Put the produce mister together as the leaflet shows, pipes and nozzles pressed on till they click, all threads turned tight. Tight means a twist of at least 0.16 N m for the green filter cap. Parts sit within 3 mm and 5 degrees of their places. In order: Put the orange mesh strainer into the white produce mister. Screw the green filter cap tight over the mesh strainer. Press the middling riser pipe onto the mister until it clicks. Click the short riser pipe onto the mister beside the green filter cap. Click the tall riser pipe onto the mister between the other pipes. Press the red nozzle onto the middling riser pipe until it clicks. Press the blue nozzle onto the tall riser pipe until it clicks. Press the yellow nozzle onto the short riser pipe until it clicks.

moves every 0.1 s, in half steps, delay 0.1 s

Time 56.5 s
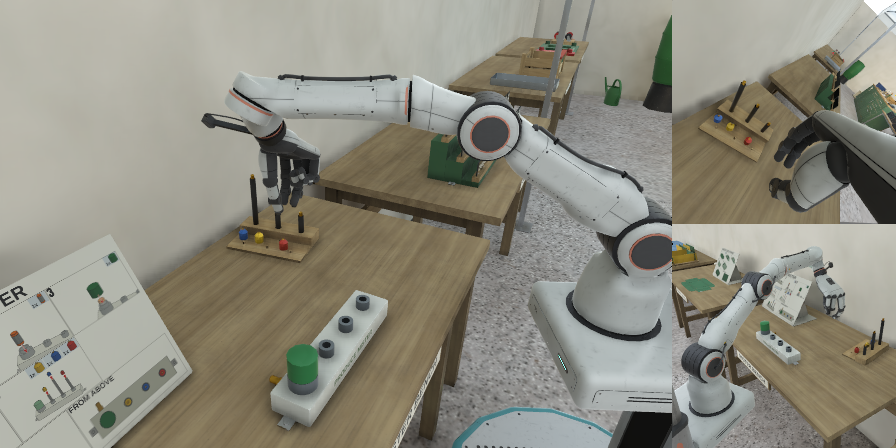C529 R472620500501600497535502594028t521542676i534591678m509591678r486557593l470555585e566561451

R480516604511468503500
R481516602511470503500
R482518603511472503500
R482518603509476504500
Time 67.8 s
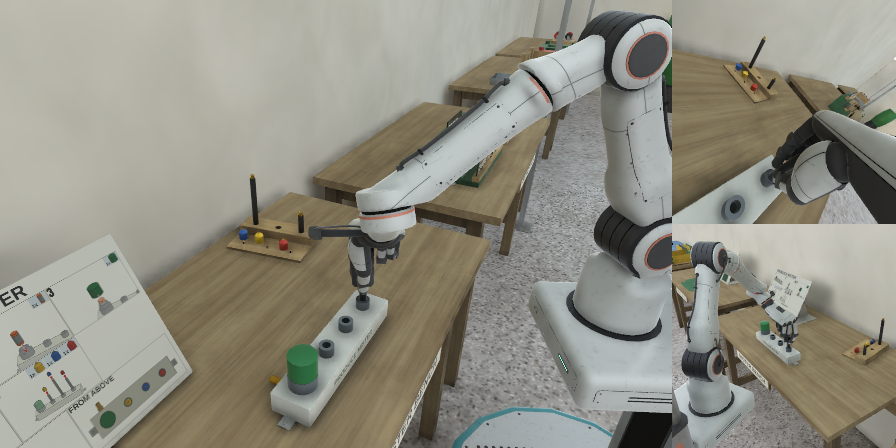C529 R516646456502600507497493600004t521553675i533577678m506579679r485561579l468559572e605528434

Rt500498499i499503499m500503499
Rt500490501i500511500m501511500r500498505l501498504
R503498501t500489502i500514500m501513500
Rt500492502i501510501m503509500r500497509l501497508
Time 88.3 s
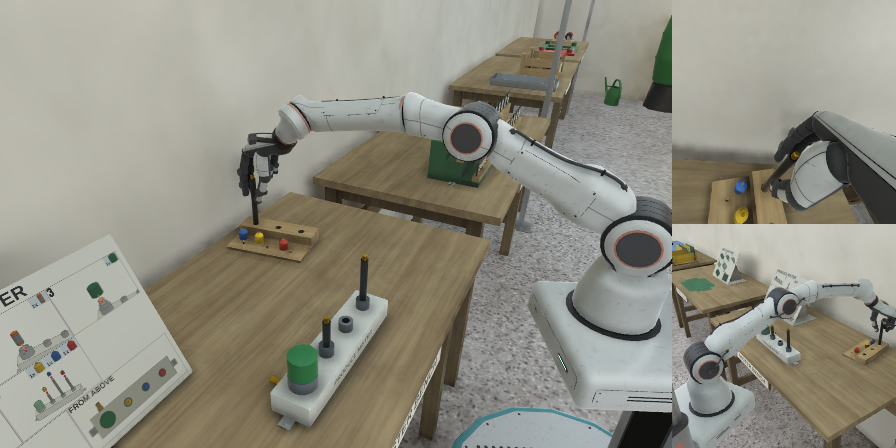C529 R446643555483599498442492581028t521542677i534591678m509591678r486557594l470555585e570574481

R501526497t500502500i500498500m500498500
R502510499t500505500i500494500m500495500
R503504498t500505500m500495500
R503500498t500505500i500494500m500495500
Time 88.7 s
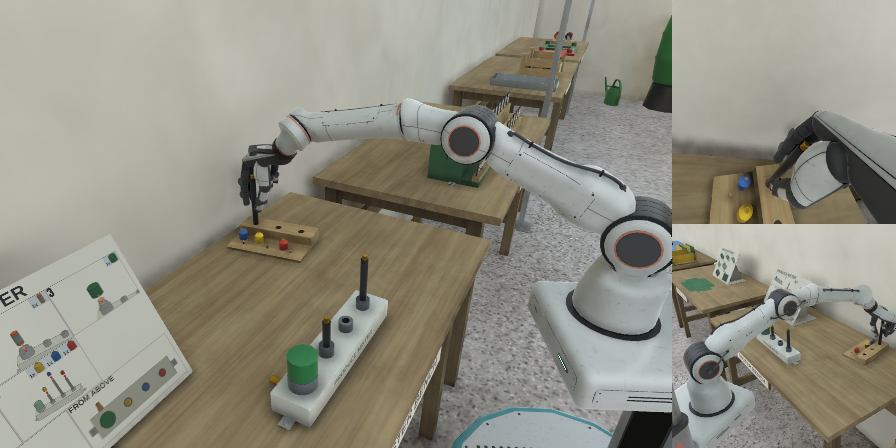C529 R445648555483599498442492581024t521544677i534589678m509589678r486557594l470555585e569575481

Rt500505500i500494500m500495500
Rt500505500i500494500m500495500
Rt500505500i500494500m500494500
Rt500505500i500494500m500494500
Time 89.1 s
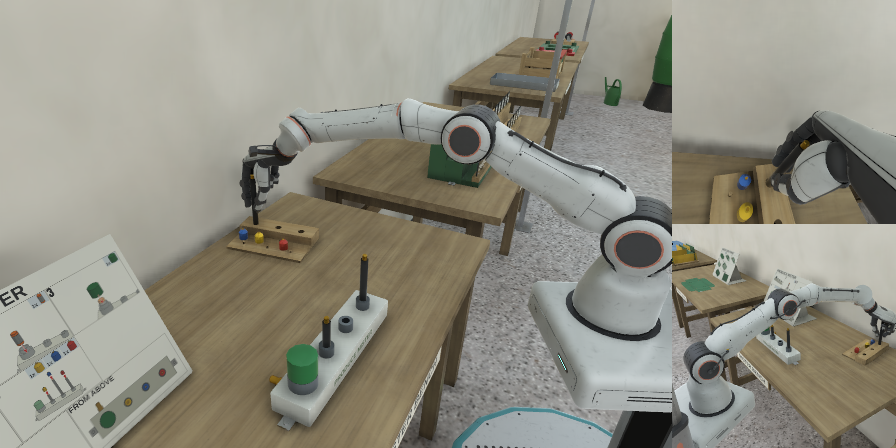C529 R446649555483599498442492581010t521550677i534581678m509583678r486557594l470555585e569575481

Rt500502499i500497499m500498499
Rt501508497i499497498m500497497r500500499l500501499
Rt501513496i498496498m500495497r500500496l501500496
Rt501515495i498494498m499493497l501501496
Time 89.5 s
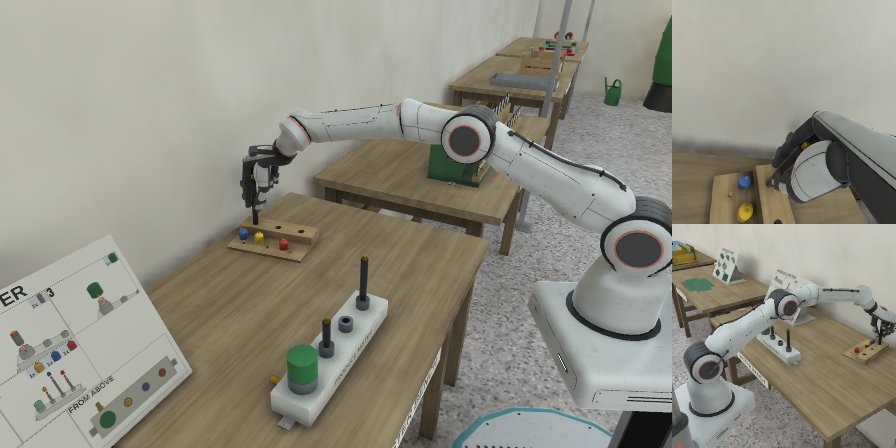C529 R446649555483599498442492581006t521552677i534577678m509581678r486557593l470556584e569575481

Rr500500496l501501496
Rr500500496l501501496
R502496496m500492497r500500496
Rr500501496l500501497
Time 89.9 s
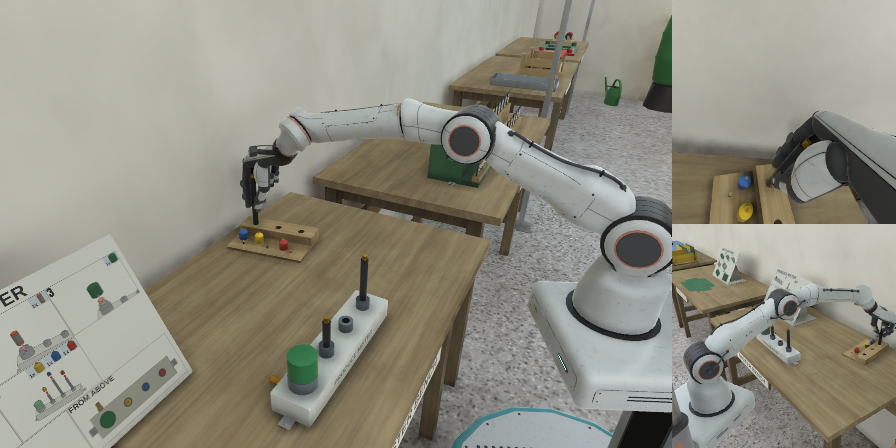C529 R446649555483599498442491581005t521553676i534577678m508581678r486557587l471557578e569575481

Rr499501496l500501497
R501496497
Rr499501496l500501497
R502490499
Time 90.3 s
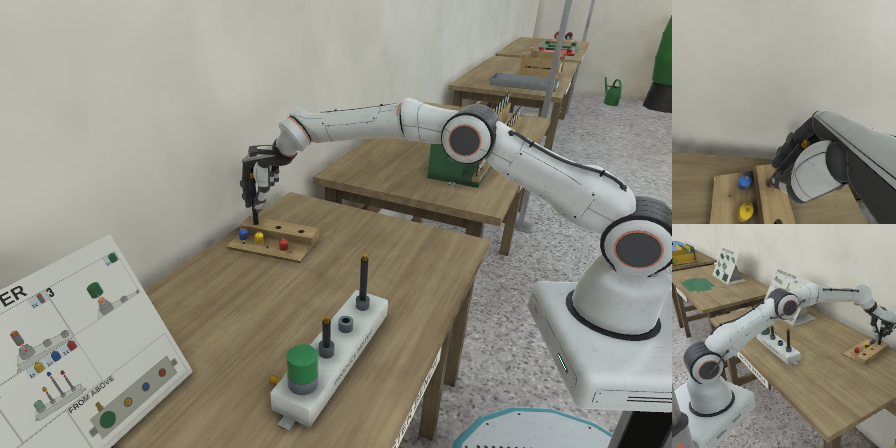C529 R446649554483599498442491581005t521553676i534577678m509581678r486558583l470558575e569575481

R503474498
R504458495r500502499l500501499
R510450485
R517456469
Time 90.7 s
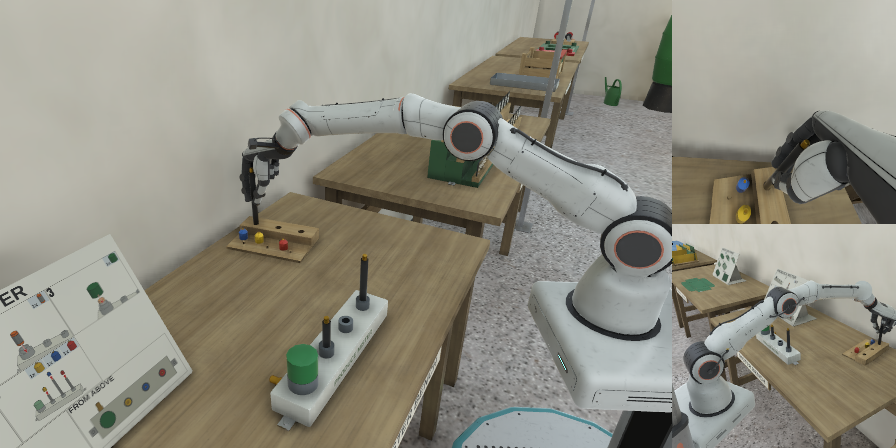C529 R446643554483598498442491581005t521553676i534577678m509581678r486559580l469559573e570573480

R529466443r500502499
R542478425
R550480411
R553482404
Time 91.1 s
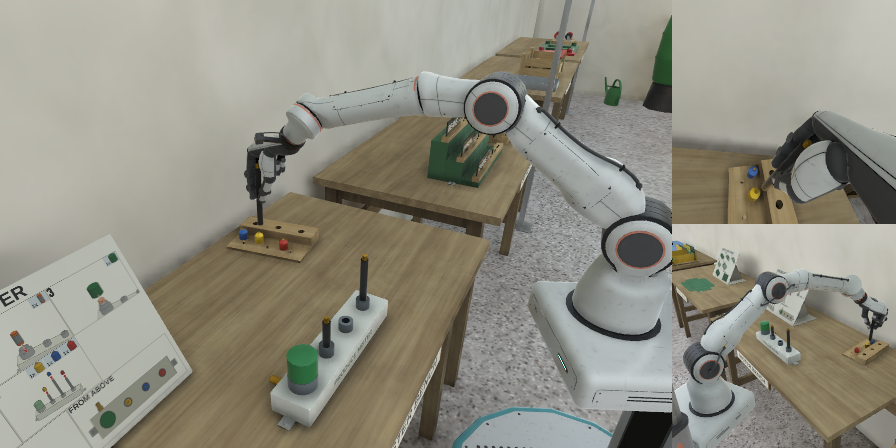C529 R453637541482598499442491581005t521553676i534577678m509581678r486561580l469560572e576557474

R553484400
R554486401
R554486401
R554486401
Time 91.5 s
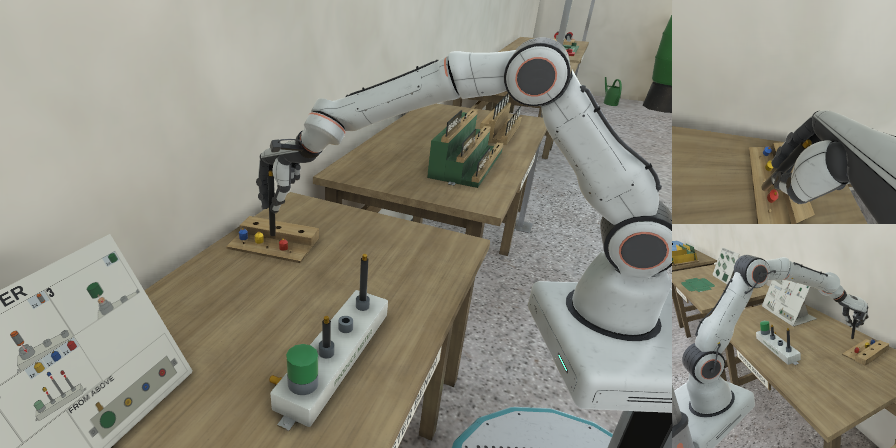C529 R464633520482598499442490581005t521553676i534577678m509581678r486561580l469560572e588541462

R554488401498502497500
R554488401498504497500
R554490401499506498500
R553490400499508498500
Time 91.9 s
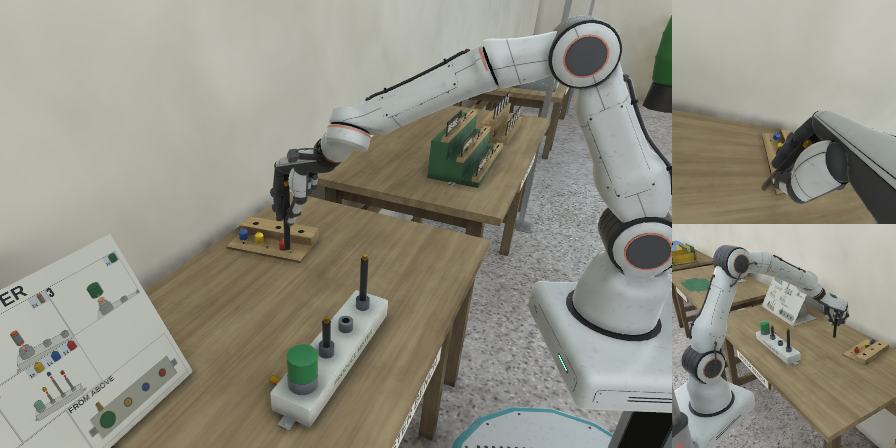C529 R473631501482598499443490582005t521553676i534577678m509581678r486561580l469560572e599531452

R553490400500508496500
R553490400500508496500
R554490401498510497500
R554490401498510497500
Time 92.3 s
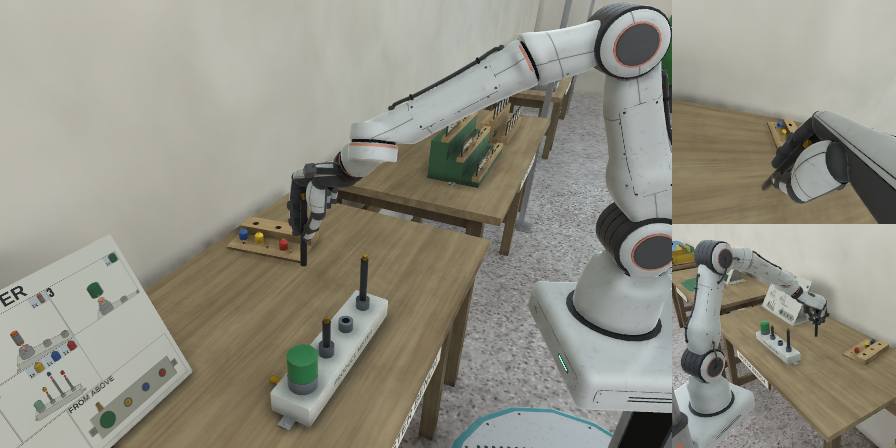C529 R486629477482598501449489586005t521553676i534577678m509581678r486561580l469560572e610525444

R554492401498508497500
R553492400498508497500
R552494402498508497500
R549496406498506497500
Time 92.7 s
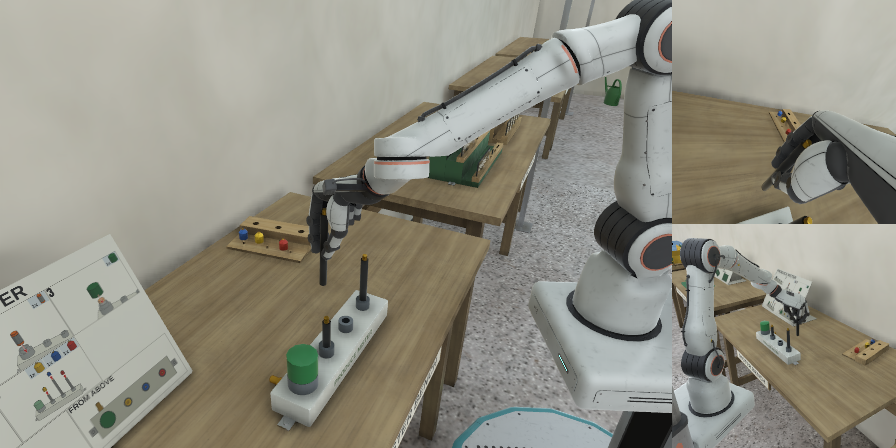C529 R496627459482598502455489588005t521553676i534577678m509581678r486561580l469560572e619523439

R543498419
R535502433
R523510456
R513518479
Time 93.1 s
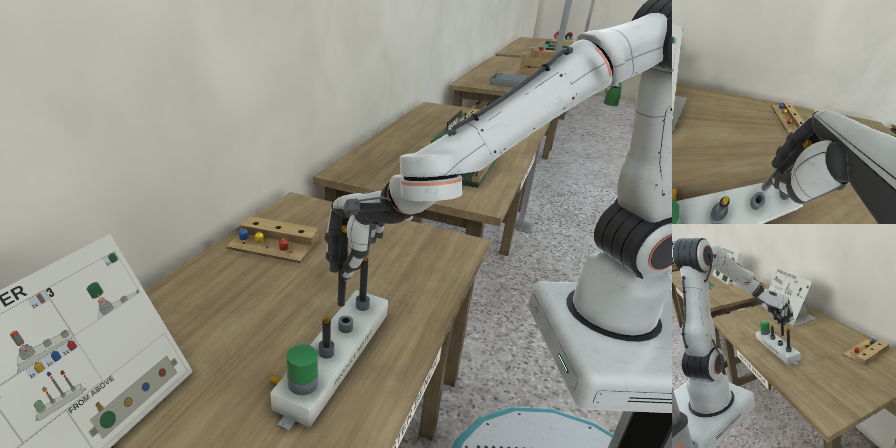C529 R505627441482598503457489590005t521553676i534577678m509581678r486561580l469560572e624522436

R505516493
hold
hold
hold
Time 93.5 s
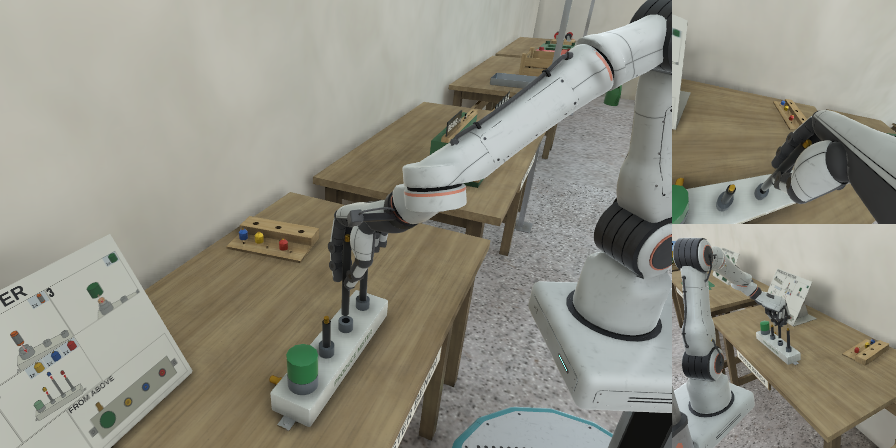C529 R507630438483599502457491590005t521553676i534577678m509581678r486561580l469560572e624522435

hold
hold
R499498503
R500500504
hold
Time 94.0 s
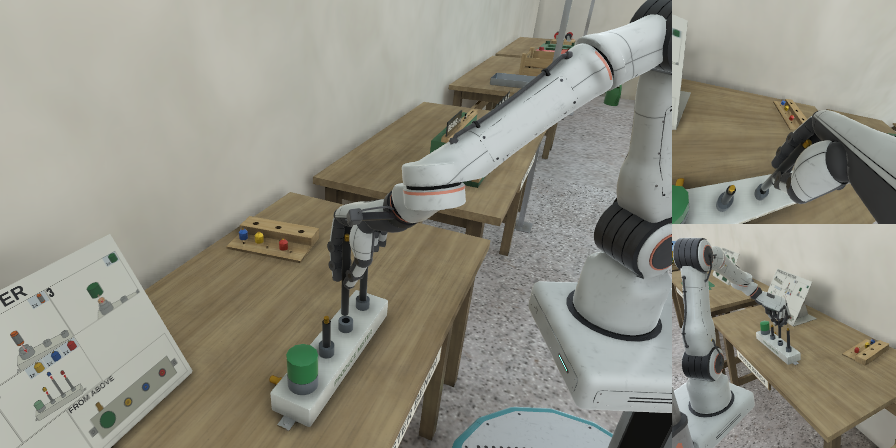C529 R507630438483599502457491590005t521553676i534577678m509581678r486561580l469560572e624522435

hold
Rm499491496
hold
R500500500503502501500
R502508499506502499500
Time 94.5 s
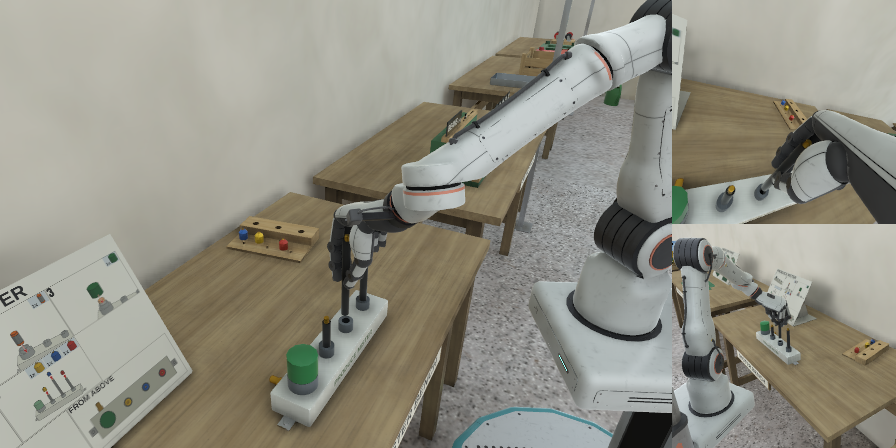C529 R507630438483599502457491590005t521553676i534577678m508580678r486561580l469560572e624522435

R503514498506500499500
R504518500504500500500
R503516501
R501512502
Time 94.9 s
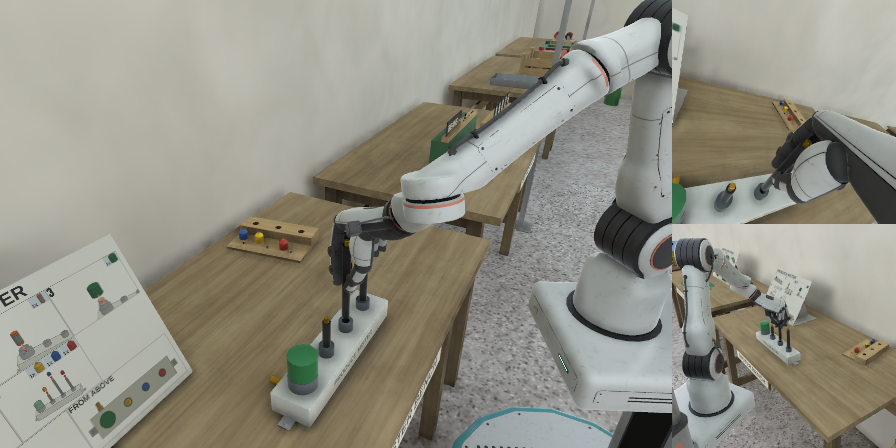C529 R507632438484599506457488590004t521553676i533577678m508580678r486561580l469560572e621522434

R501510502
R503512501t500512497m500492496
R503510501
hold
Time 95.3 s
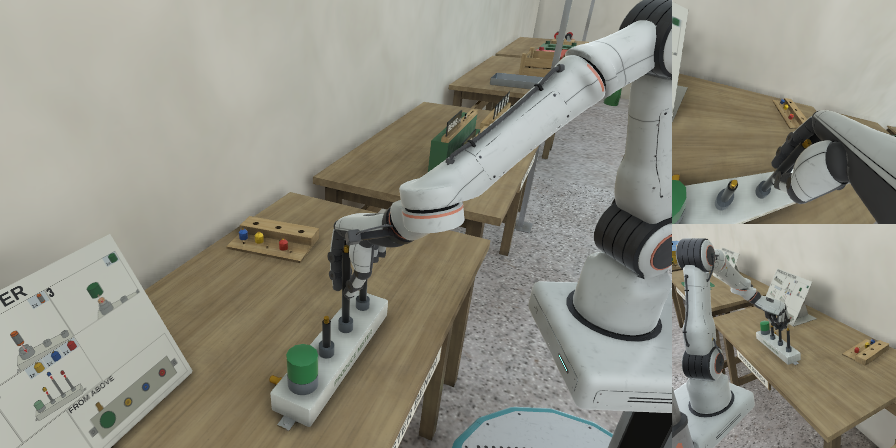C529 R507636438484599506457487590005t521553676i533577678m508580678r486561580l469560572e619523434

hold
hold
R501508502t501517494i499492497m500490495
R501518502t502529489i497487495m499485492r499499501l501499501
R503520501t504537483i496483492m499481489
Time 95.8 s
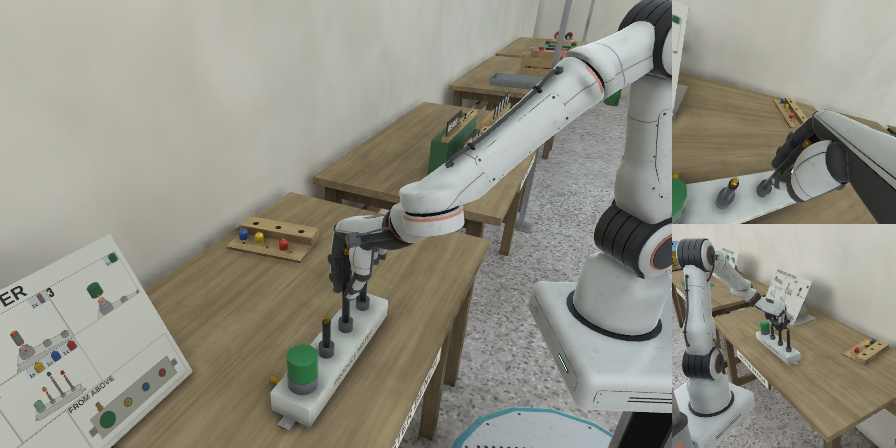C529 R507637438484599506457488590005t521553677i533577678m508580678r486561580l469560572e619523433

R502518499m499480489
R502520499t504537484i496483493r500501499l500501499
R503526501t503535485m498479489
R504532500t505537484i495482493m498480491
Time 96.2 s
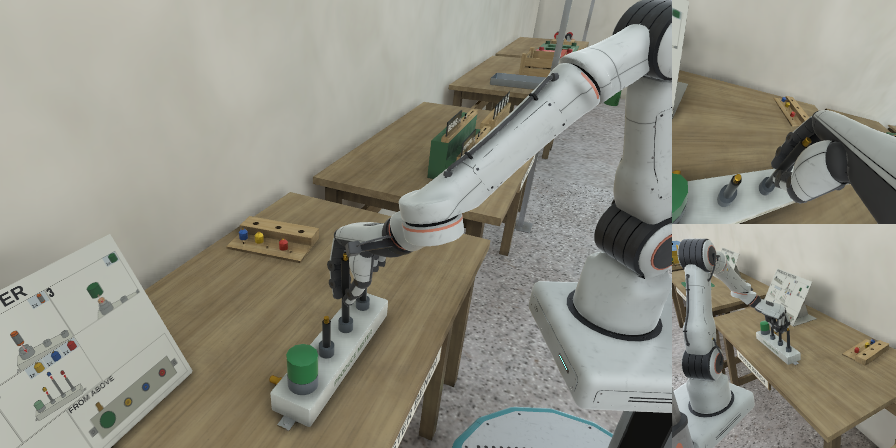C529 R507640438483598506457487590002t521555676i534576677m510581678r485560580l469559573e617524433

R502534499
R503534501
R501534502
hold
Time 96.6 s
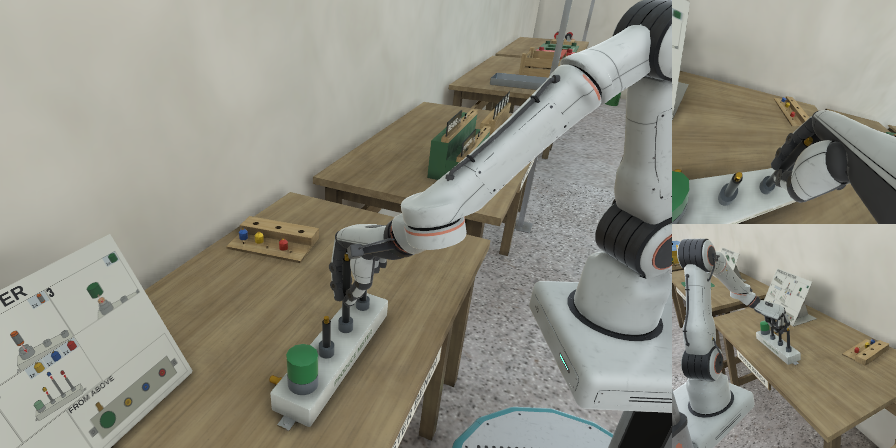C529 R507641437483598507457487590000t521557675i533574677m508582678r486561580l468560572e617524432

hold
R501520502
R501506502
R501498502
R501492502
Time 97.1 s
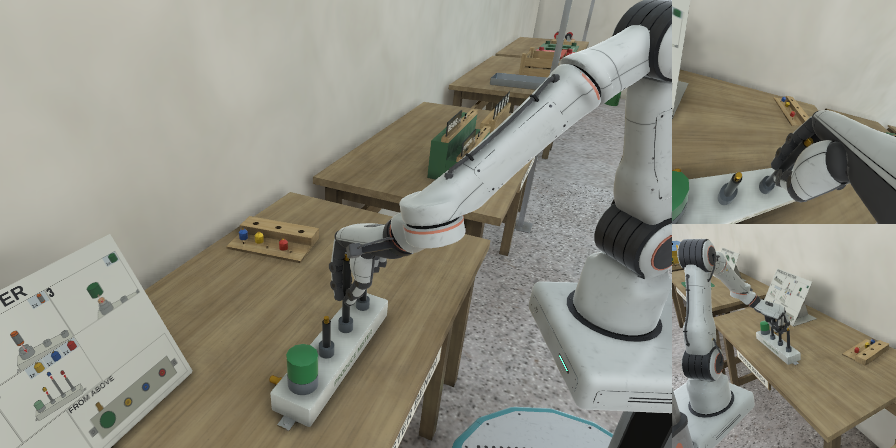C529 R507640437484598507457487590000t521557675i534574677m508582678r486561580l468560572e617524433

R501490502
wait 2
R501494502t502518493i498492496m500489495
R501496502t500501500i500501500m500499500
Rt500499500m500501500
Rt500499500i500502500m500502500
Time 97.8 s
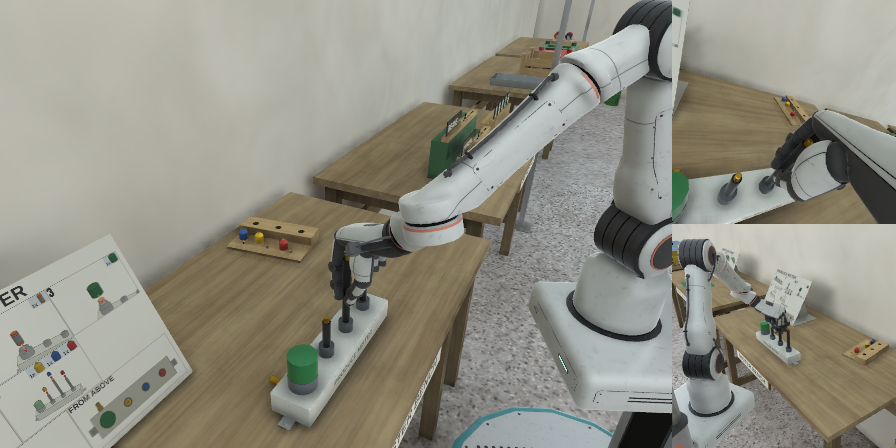C529 R507640437484599506457488590002t521555676i534575677m508583679r486561580l468560572e617524433

Rt500499500i500502500m500502500
Rt500498500i500503500m500502500
Rt501491500i501512500m500507499r500497504l501497503
Rt501488500i501517500m501511499r500496505l500498504
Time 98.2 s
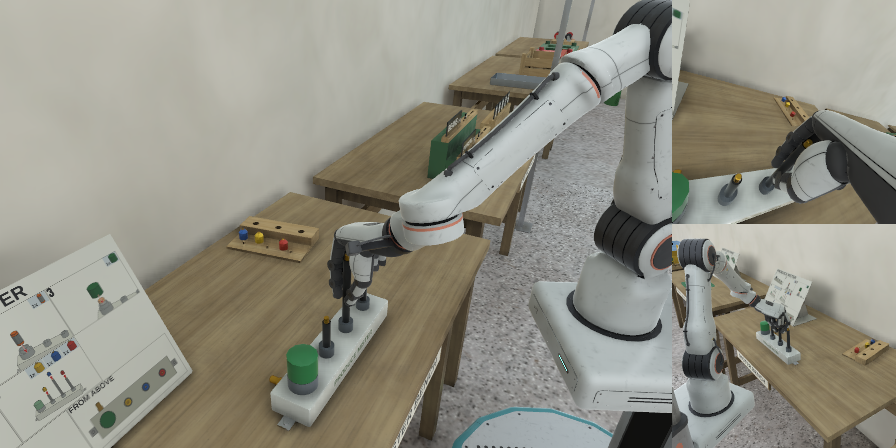C529 R507640437484599506457487590008t520553676i534578678m508586679r486561580l468560572e617523433

Rt501491500i499513500m501507499r500498509l501497508
Ri499504500m501500500r500499506l501499505
R503502501m500496500
Rr500500503l501500502
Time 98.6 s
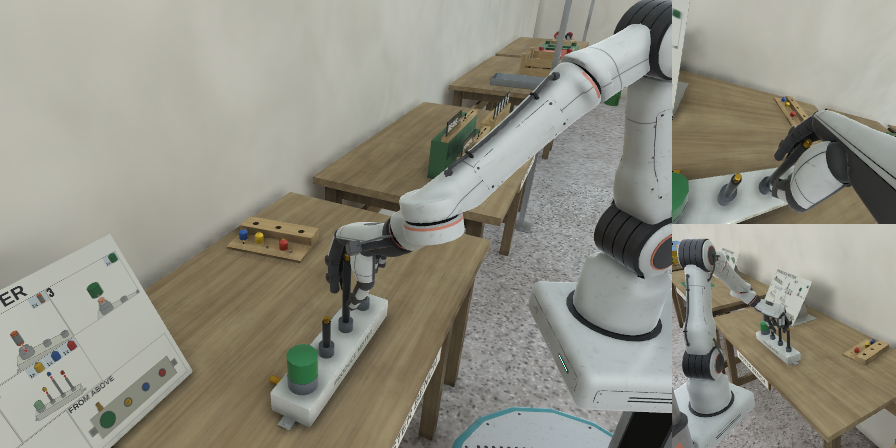C529 R507640437484599506457487590030t521542676i534593678m509594678r486557588l469556580e618523433

R503500501r500500503l501500502
Rr500500503l500500502
Rr500500503l500500503
hold
R501488502t500499500m500501500
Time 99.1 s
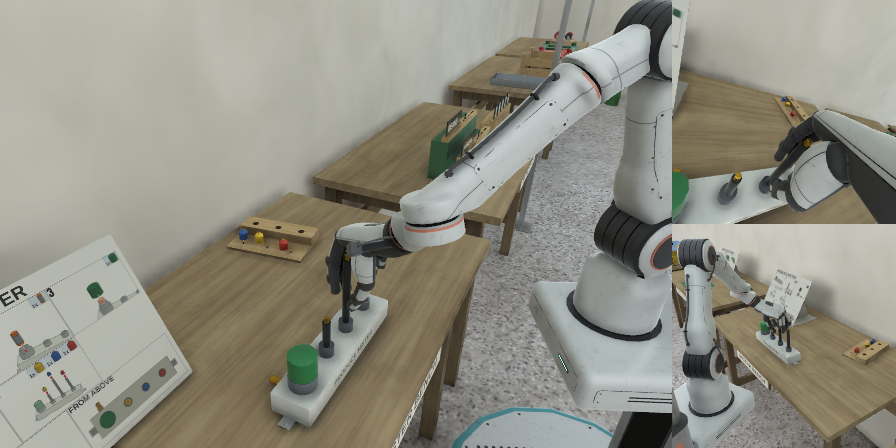C529 R507640437484599506457487590028t521542676i534592678m509591678r486557592l469556582e617523433

R501466502
R503444501
R503430501
R503424501
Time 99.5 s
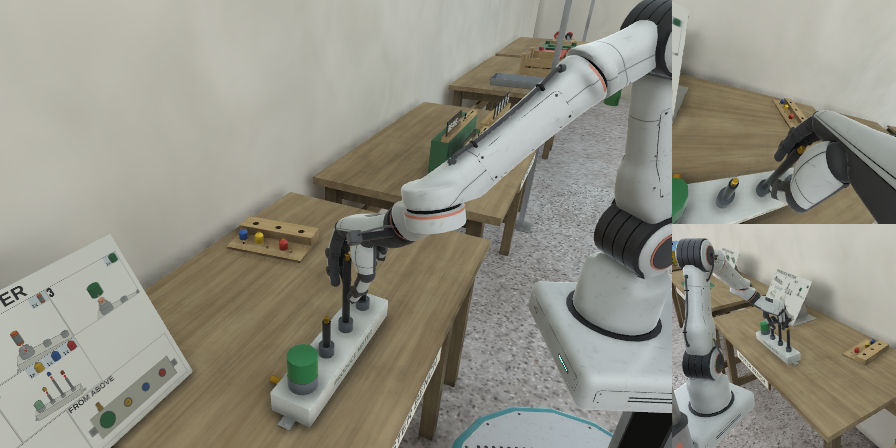C529 R507633437484598506457487590030t521541676i534592678m509592678r486557594l469556584e621522434

R501420502
R499420505499498498500
R493418516499496498500
R486434536501492497500
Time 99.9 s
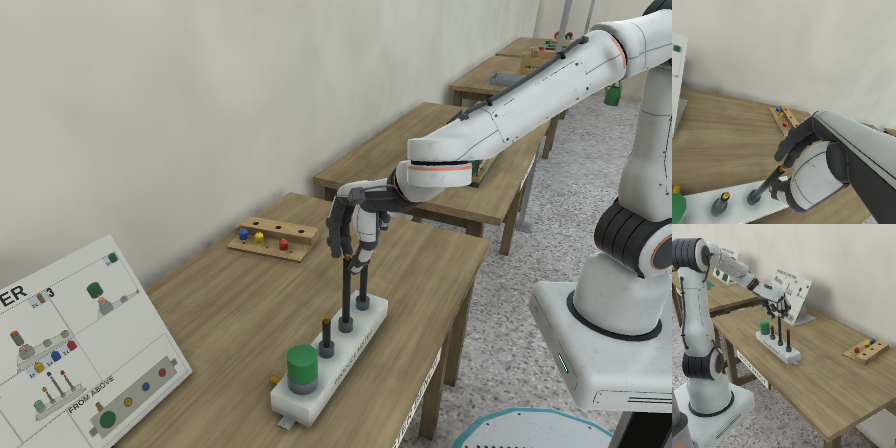C529 R507619437484598506457487590030t521541676i534592678m509592678r486557594l469556584e628521436

R475462564501486497500
R465492583501478497500
R462512594502474496500
R462528597504470495500
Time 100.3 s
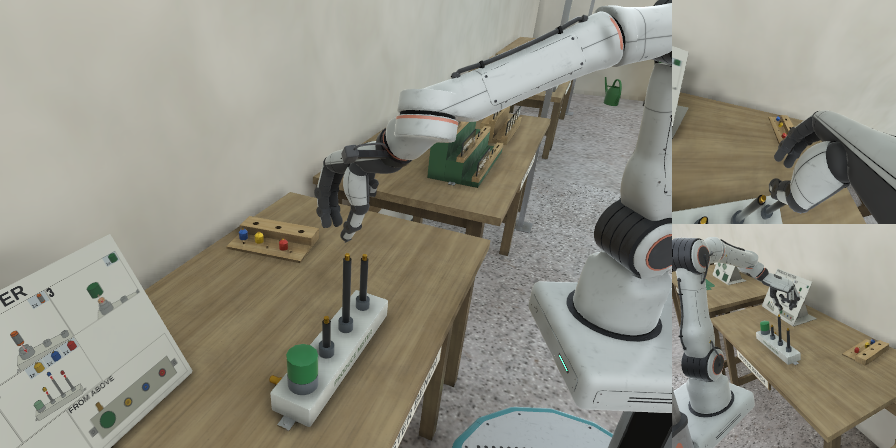C529 R503608447486599505450489586030t521541676i534592678m509592678r486557594l469556584e631521439

R460538595505466497500
R462542594505462497500
R464546593505462497500
R465546587504464500500
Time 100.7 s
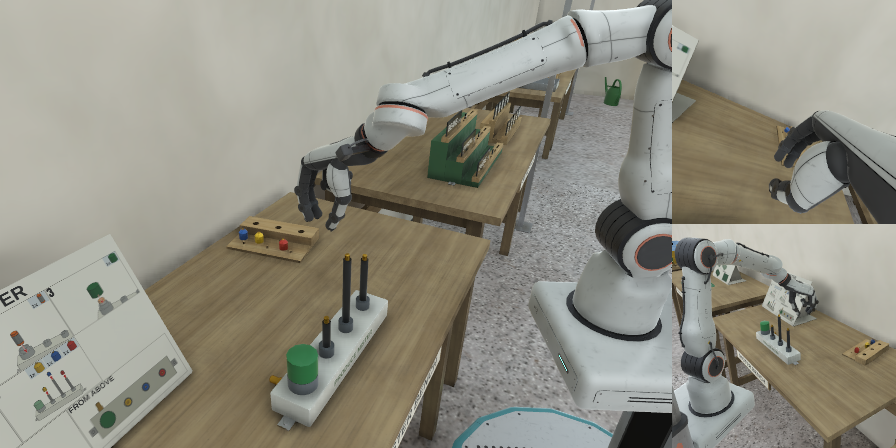C529 R494615469491600504427491568030t521541676i534592678m509592678r486557594l469556584e625521442

R470544575504466500500
R472538572506468499500
R476536562506472499500l501499500
R478534557505474501500
